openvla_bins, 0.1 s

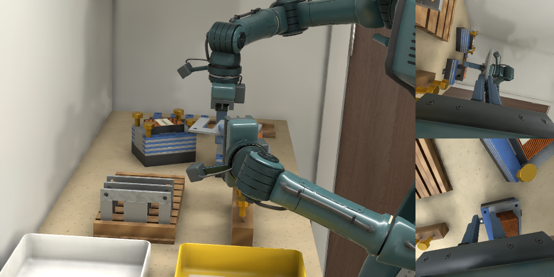R 27 -6 1463, -6 95 32, 4 -31 95, 24. L 31 -10 1238, -23 -32 92, 4 -95 -32, 5. Base. Camera 553, 5 -95 -32

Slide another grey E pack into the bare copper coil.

128 115 122 128 125 127 56 128 128 128 128 128 128 0 128 128 128
